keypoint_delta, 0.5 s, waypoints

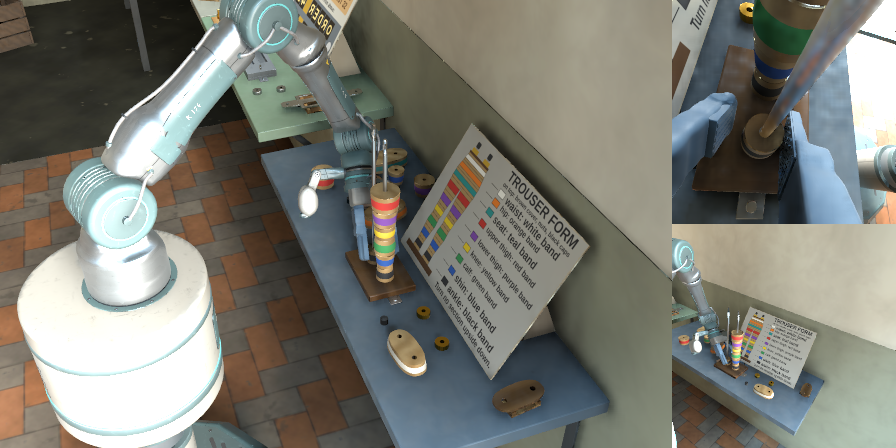R 30 1003 1216, 7 73 -68, -98 -6 -17, 43. Base. Camera 1041, -2 60 80, 100 4 0

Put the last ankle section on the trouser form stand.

R493444553511497504510510509
